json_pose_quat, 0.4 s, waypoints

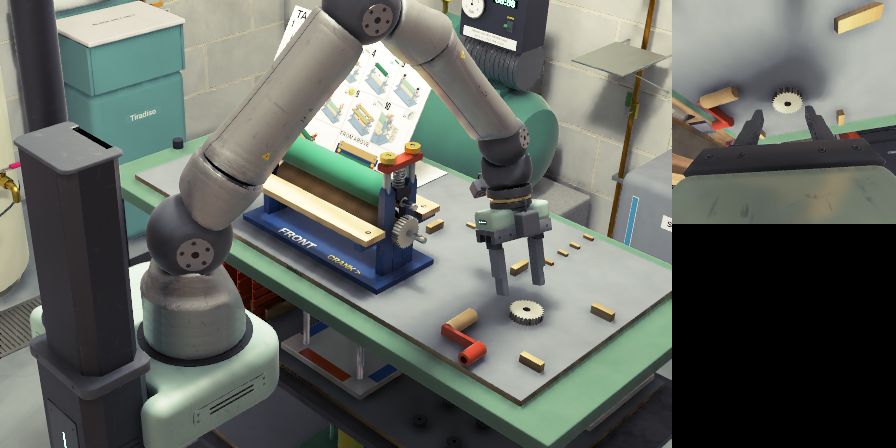R 478 -248 66, -13 -37 -92, 97 -25 -3, 60. Base. Camera -645 -963 904, 62 61 -50, 71 -70 2
{"arm": {"position": [0.478, -0.248, 0.066], "rotation": [0.108, 0.774, 0.601, -0.165], "gripper": 0.060}, "base": [0.000, 0.000, 0.000]}

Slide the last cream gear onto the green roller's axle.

{"arm": {"position": [0.481, -0.258, 0.050], "rotation": [0.158, 0.766, 0.589, -0.204]}}
